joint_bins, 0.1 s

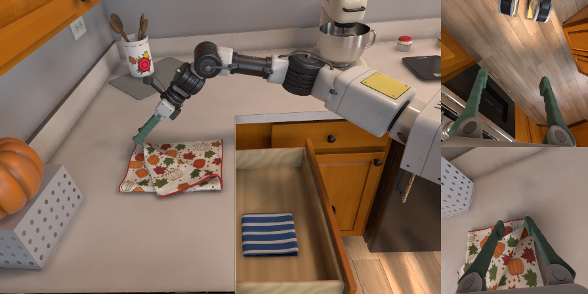R joints 32 101 13 49 -55 6 -75, 542 -1005 984, 59 -42 -69, -70 -69 -18, 49. L joints 163 1 -96 112 -71 29 -155, 434 -19 903, 0 0 -100, 0 100 0, 124. Torso joints 228. Camera 895 -177 1561, -50 -61 -61, -73 68 -8

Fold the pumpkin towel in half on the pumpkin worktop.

136 121 138 143 117 108 130 98 128 128 128 128 128 128 128 255 129
